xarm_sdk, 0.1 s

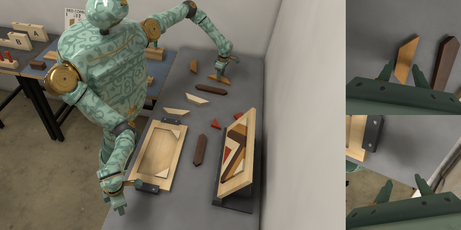R 425 -362 95, -1 -1 -100, 89 -45 -1, 60. L 275 627 34, 1 -1 -100, 11 -99 1, 49. Base. Camera 867 -592 1063, -43 54 -72, 78 62 0
right.set_servo_cartesian([425.4, -362.3, 95.0, -179.5, 0.6, 63.2])
right.set_gripper_position(466)
left.set_servo_cartesian([274.7, 627.5, 34.3, 179.3, -0.3, 6.4])
left.set_gripper_position(377)
base.move(0.0, 0.0, 0.0)

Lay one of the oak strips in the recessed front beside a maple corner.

right.set_servo_cartesian([425.6, -362.5, 94.9, -179.5, 0.6, 63.2])
left.set_servo_cartesian([275.0, 627.6, 25.8, 179.4, -0.4, 6.3])
base.move(0.1, 0.2, 0.0)
